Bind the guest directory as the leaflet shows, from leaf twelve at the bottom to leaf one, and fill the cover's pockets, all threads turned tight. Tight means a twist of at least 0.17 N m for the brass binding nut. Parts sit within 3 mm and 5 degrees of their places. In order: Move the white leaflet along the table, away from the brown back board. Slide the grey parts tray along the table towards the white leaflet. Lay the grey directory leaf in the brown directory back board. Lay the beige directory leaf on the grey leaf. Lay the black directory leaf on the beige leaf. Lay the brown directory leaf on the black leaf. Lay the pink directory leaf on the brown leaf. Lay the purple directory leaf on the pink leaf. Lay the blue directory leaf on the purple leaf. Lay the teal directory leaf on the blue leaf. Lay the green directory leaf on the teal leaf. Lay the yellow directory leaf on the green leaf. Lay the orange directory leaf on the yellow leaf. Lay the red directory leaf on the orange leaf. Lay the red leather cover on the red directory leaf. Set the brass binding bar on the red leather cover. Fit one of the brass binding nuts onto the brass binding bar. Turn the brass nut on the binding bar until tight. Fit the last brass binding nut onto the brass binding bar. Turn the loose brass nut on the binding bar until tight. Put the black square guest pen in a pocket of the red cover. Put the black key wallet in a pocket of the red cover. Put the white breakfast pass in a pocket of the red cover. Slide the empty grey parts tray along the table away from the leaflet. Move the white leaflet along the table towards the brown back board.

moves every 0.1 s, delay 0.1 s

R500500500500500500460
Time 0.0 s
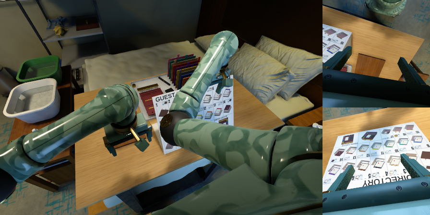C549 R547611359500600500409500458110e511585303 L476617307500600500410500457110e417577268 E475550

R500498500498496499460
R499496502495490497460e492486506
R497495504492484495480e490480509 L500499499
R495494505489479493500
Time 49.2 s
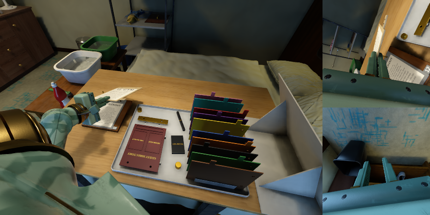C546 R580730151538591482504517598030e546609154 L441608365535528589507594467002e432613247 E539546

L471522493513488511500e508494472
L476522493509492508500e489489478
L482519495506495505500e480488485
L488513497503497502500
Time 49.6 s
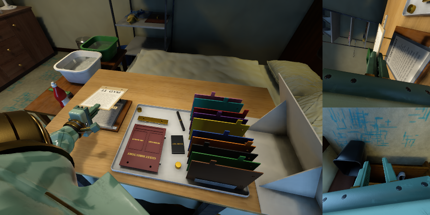C546 R580730151538591482504518598030e546609153 L431616363521518596498598482002e432610239 E539546

L493508498
L498503499501500500500
hold
hold
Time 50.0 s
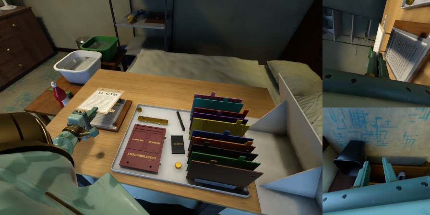C546 R580730151538591482504518598030e546609153 L429619362519516597497599484002e427608237 E539546

hold
L499500499
L499500498
L499501498
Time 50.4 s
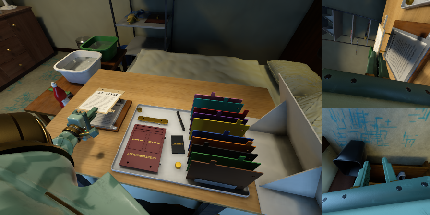C546 R580730151538591482504518598030e546609153 L429619362519517597497599484002e427607236 E539546

L499502498
L499507498
L500512499500500501500
L500509500
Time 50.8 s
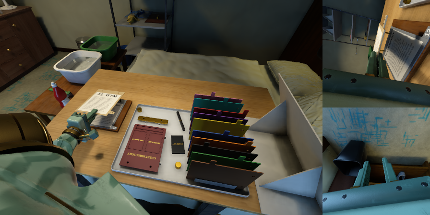C546 R580730151538591482504518598030e546609153 L428621361519516597497599484002e426607236 E539546

hold
hold
hold
hold
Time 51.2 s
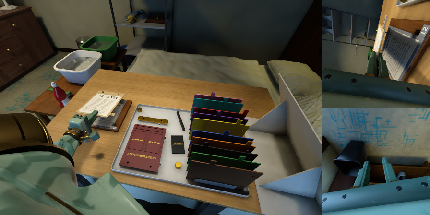C546 R580730151538591482504518598030e546609153 L428623361519517597497599483002e425606236 E539546

hold
L501499500
hold
hold
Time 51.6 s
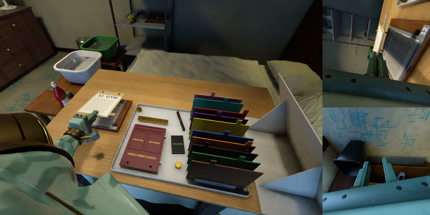C546 R580730151538591482504518598030e546609153 L429623361519517597497599483002e425607236 E539546

hold
L500507500
L500515500
L500518500
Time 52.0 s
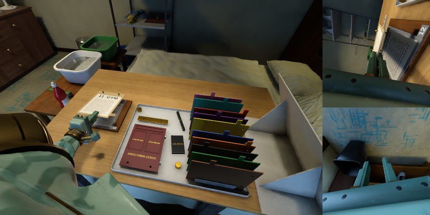C546 R580730151538591482504518598030e546609153 L429625361519517597497599484002e425606236 E539546

L500518500
L500515500
L500510500500500500513
L500505500
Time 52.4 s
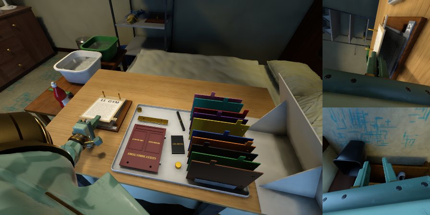C546 R580730151538591482504518598030e546609153 L429632361519517597497599484002e428608237 E539546

L500502500
hold
L500501499499500500500
L499503495495500501500
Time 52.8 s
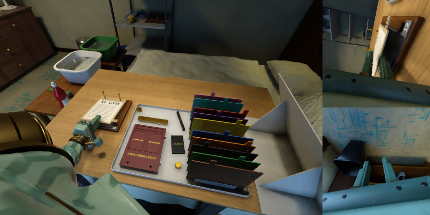C546 R580730151538591482504518598030e546609153 L429633361519517597497599483015e429609238 E539546

L498506490491500501500
L496504482491500501500
L498500477492500501500
L514490476491504496500
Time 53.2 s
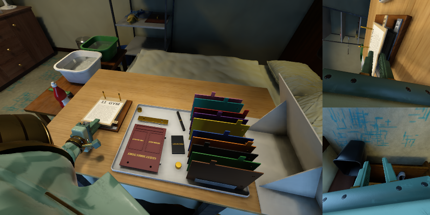C546 R580730151538591482504518598030e546609153 L428635356518528594495596473015e422604234 E539546

L530482477489508491500
L540481480486511487500
L545485482484513485500
L547491484483515484500e481495508
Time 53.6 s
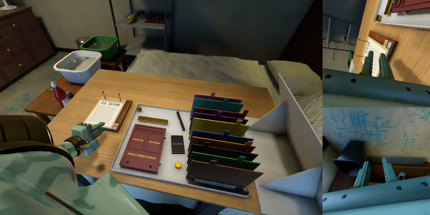C546 R580730151538591482504518598030e546609153 L443628346537542583505588453015e422600227 E539546

L546495484483515483500
L545496483483515483500
L543497482483515484500
L543497482483515484500
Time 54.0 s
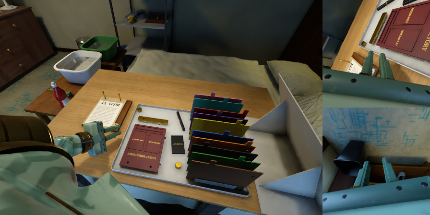C546 R580730151538591482504518598030e546609154 L459626339560548565512574434015e416599231 E539546

L543497482483514484500e481500525
L543496482483514483500e486503527
L542495482483515483500e488504530
L541495481483515483500e491504531
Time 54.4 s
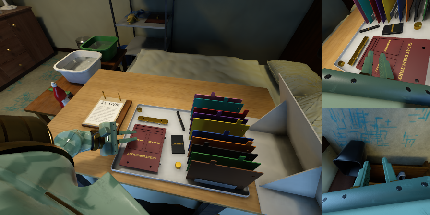C546 R580730151538591482504518598030e546609153 L477625332581544539512553416015e408598241 E539546

L541494482483515484500e497507531
L541494482483515484500e502510531
L540494482483514483500e507511530
L539493482483514483500e511513528
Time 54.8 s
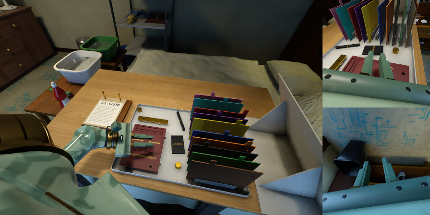C546 R580730151538591482504518598030e546609153 L495623324595530511503528404015e406602254 E539546

L538492483483514484500e516514527
L534493485485513486500
L528494488488510488500
L519495492491507491500
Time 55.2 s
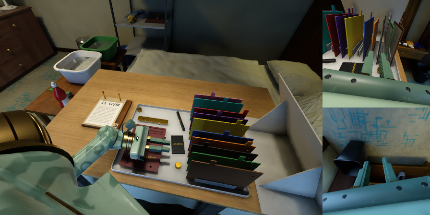C546 R580730151538591482504518598030e546609153 L510621317599509488488506401015e412607264 E539546

L512497495494505494500
L506499497
L502499499
hold
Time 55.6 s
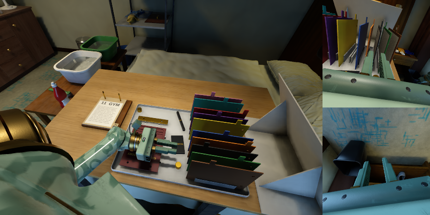C546 R580730151538591482504518598030e546609153 L514620315598500482482500402015e416609268 E539546

hold
hold
hold
L499500500
